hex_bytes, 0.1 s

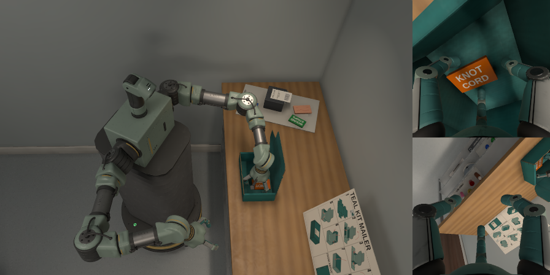R 1 1294 411, 44 88 15, 84 -47 28, 81, tips 0 -49 146, 42 24 147, -42 24 147. L 257 1486 748, 0 100 0, -100 0 -2, 83, tips 0 49 146, 44 -24 146, -44 -24 146. Base. Camera 2356, 0 82 57, 100 0 0

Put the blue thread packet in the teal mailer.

8008008008008008006CD80080080080080080080080080080080080080080080064D800800800800800800800800800800800800
